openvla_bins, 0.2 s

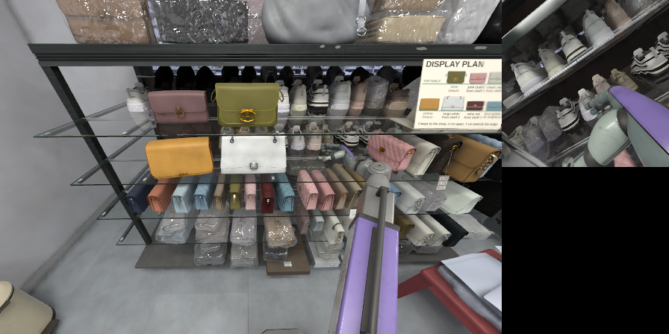R 323 -71 759, -87 -7 49, 42 -63 66, 82, tips 15 -1 122, 21 96 121, 4 96 123, -12 97 120, -28 95 102. Base. Head -2 33. Camera 1347, 0 -84 -55

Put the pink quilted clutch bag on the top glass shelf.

158 132 124 124 150 146 219 128 127 128 128 128 128 128 128 128 128 128 128 128 128 128 128 128 128 128 128
